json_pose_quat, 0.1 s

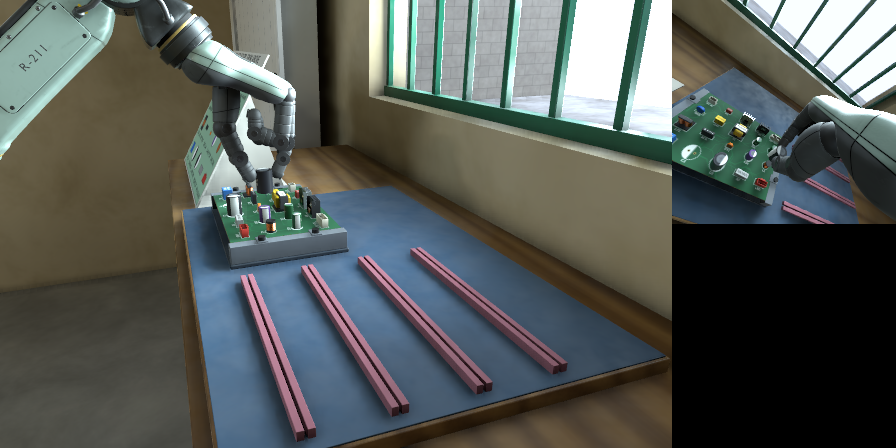R 580 118 133, 6 0 -100, 100 6 6, 8, tips 20 37 148, 22 74 150, 8 54 78, -13 51 69. Base. Camera 551 -527 291, 18 92 -35, 98 -19 -2
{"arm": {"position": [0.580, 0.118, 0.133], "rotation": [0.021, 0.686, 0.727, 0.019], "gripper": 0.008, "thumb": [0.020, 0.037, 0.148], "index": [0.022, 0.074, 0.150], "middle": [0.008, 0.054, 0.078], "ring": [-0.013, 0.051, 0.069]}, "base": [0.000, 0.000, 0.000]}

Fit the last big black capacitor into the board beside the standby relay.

{"arm": {"position": [0.561, 0.164, 0.133], "rotation": [0.017, 0.690, 0.724, 0.019], "gripper": 0.000, "thumb": [0.020, 0.043, 0.147], "index": [0.022, 0.069, 0.149], "ring": [-0.013, 0.050, 0.069]}}
